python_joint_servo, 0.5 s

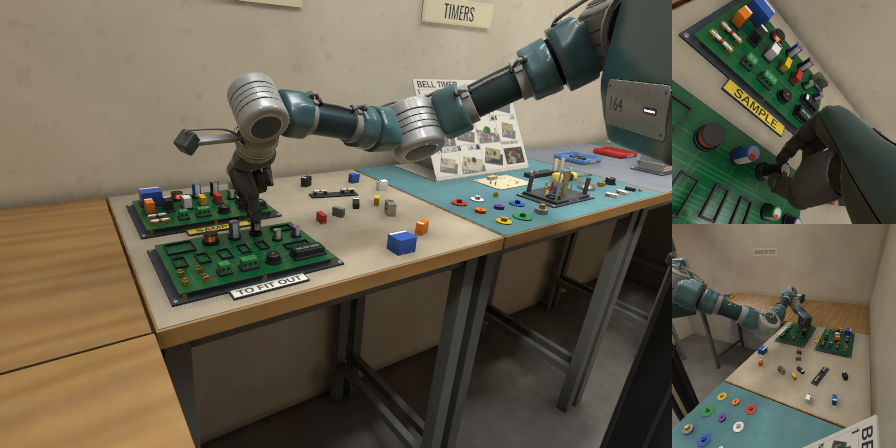R joints 56 13 -56 75 13 -115 85, 614 -102 905, -16 -11 -98, 59 -81 -1, 3, tips 15 34 124, 15 60 126, 7 45 63, -10 42 56, -22 41 51. Torso joints 731. Base. Camera 398 572 1178, 9 -92 -38, -99 -12 5
arm.servo_j([0.969, 0.226, -0.978, 1.302, 0.218, -2.001, 1.489])
arm.gripper.move(0.003)
arm.move_thumb(0.015, 0.034, 0.124)
arm.move_index(0.015, 0.060, 0.126)
arm.move_middle(0.007, 0.045, 0.063)
arm.move_ring(-0.010, 0.042, 0.056)
arm.move_little(-0.022, 0.041, 0.051)
torso.move(0.731)
base.move(0.000, 0.000, 0.000)

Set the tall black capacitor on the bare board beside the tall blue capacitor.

arm.servo_j([0.961, 0.227, -0.975, 1.300, 0.216, -1.988, 1.493])
arm.gripper.move(0.000)
arm.move_thumb(0.017, 0.049, 0.120)
arm.move_index(0.018, 0.046, 0.121)
arm.move_middle(0.007, 0.044, 0.064)
arm.move_ring(-0.010, 0.042, 0.057)
arm.move_little(-0.021, 0.041, 0.051)
